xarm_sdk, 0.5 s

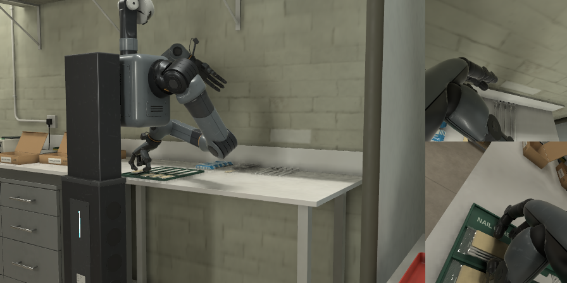R 263 179 22, -3 -1 -100, 5 100 -2, 18, tips 17 22 108, 26 69 109, 6 45 64, -13 42 57. L 591 22 418, 7 -86 -51, -90 -28 35, 96, tips 17 13 122, 29 -106 123, 6 -107 125, -18 -107 121. Base. Camera -1078 -1301 308, 77 63 -8, 63 -78 0
right.set_servo_cartesian([262.9, 178.5, 21.7, -179.1, -1.9, 176.9])
right.set_gripper_position(158)
right.move_thumb(17.1, 22.4, 108.2)
right.move_index(25.9, 68.6, 109.0)
right.move_middle(5.6, 45.0, 63.6)
right.move_ring(-13.5, 42.3, 57.1)
left.set_servo_cartesian([591.3, 21.6, 417.6, 145.6, -52.2, -44.2])
left.set_gripper_position(850)
left.move_thumb(16.8, 12.6, 122.0)
left.move_index(29.1, -106.0, 123.5)
left.move_middle(5.6, -106.9, 124.6)
left.move_ring(-18.0, -107.0, 121.0)
base.move(0.0, 0.0, 0.0)

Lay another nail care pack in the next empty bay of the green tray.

right.set_servo_cartesian([263.7, 179.3, 8.8, -179.1, -1.9, 177.0])
right.set_gripper_position(23)
right.move_thumb(18.3, 30.0, 105.8)
right.move_index(26.0, 61.3, 106.4)
right.move_middle(5.6, 45.0, 63.5)
right.move_ring(-13.3, 41.9, 57.3)
left.set_servo_cartesian([591.5, 21.9, 417.9, 145.6, -52.2, -44.2])
base.move(0.0, -0.1, 0.0)
